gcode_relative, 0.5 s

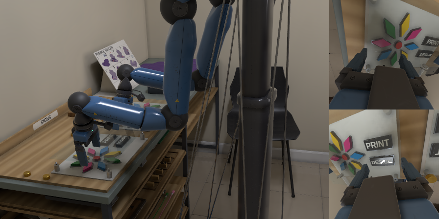R 439 66 904, 5 26 -97, 13 -96 -25, 94. L 403 334 906, 12 -24 -96, 14 -96 25, 94. Base. Camera -429 1335 1533, 43 -83 -35, -90 -44 -5

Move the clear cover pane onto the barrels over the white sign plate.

T1 G91 G1 X-1.1 Y6.4 Z-9.3
T2 G91 G1 X-1.8 Y6.2 Z-8.7
